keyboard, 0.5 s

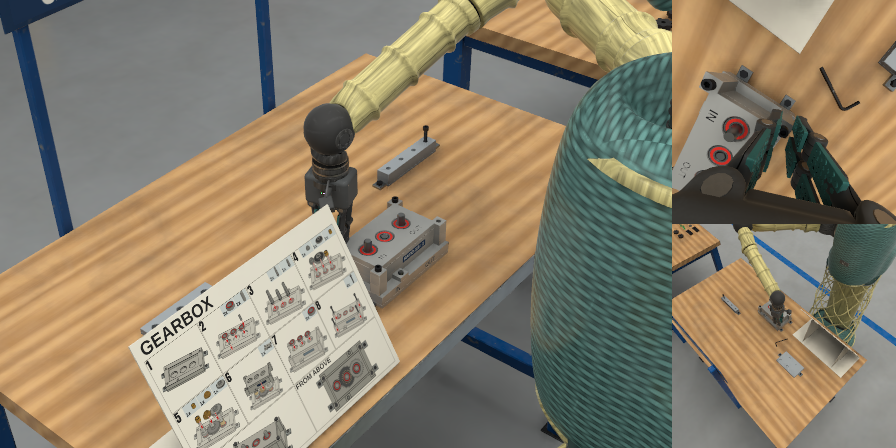R -31 1146 1475, 0 100 0, -92 0 39, 17. Base. Camera 1242, -1 60 80, 100 2 0

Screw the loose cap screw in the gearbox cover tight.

> r1 s1 q49
